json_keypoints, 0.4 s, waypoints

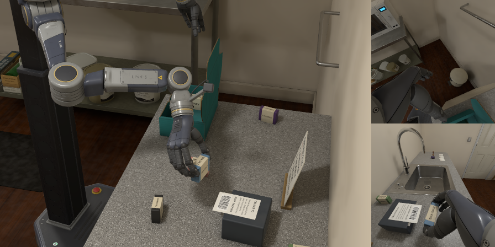R 651 -399 159, 56 -8 -83, -14 -99 0, 59, tips 15 9 125, 21 83 126, 4 83 125, -12 76 122, -28 79 109. L 420 234 240, 31 -21 -93, 13 -95 27, 96, tips 15 12 123, 21 -106 124, 4 -106 125, -13 -107 122, -28 -104 102. Base. Camera 992 -1413 1031, -29 77 -57, 94 35 0
{"right": {"points": [583.9, -389.8, 258.7, 656.1, -360.2, 159.3, 645.0, -438.7, 159.4], "thumb": [15.4, 8.9, 124.6], "index": [21.3, 83.0, 125.6], "middle": [3.8, 83.3, 125.3], "ring": [-12.3, 76.5, 121.9], "little": [-27.9, 78.5, 109.0]}, "left": {"points": [382.0, 259.5, 350.9, 427.4, 178.5, 255.3, 411.9, 289.2, 224.4], "thumb": [15.0, 12.0, 123.1], "index": [21.1, -105.6, 124.2], "middle": [4.0, -106.2, 125.3], "ring": [-12.6, -106.9, 121.5], "little": [-28.2, -104.4, 102.2]}, "base": [0.0, 0.0, 0.000]}

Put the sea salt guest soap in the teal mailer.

{"right": {"points": [585.1, -387.2, 258.7, 656.2, -365.1, 159.3, 647.2, -428.7, 159.4], "thumb": [16.2, 23.3, 123.6], "index": [21.2, 74.6, 124.8], "middle": [3.9, 76.9, 124.4], "ring": [-12.3, 76.8, 121.9], "little": [-27.9, 78.9, 109.1]}, "left": {"points": [383.1, 262.1, 350.8, 428.5, 181.0, 255.3, 413.0, 291.8, 224.4]}, "base": [7.4, 79.7, -0.178]}
